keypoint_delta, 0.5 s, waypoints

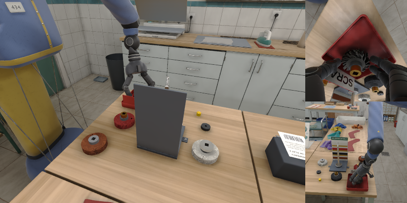R -57 416 699, 15 93 -34, 90 1 43, 81, tips 0 -54 177, 15 49 178, -15 51 178. Camera 460, 1 54 84, 100 -1 0

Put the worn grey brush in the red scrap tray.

R499512500496500498504499502t500498500i500502500m500502500
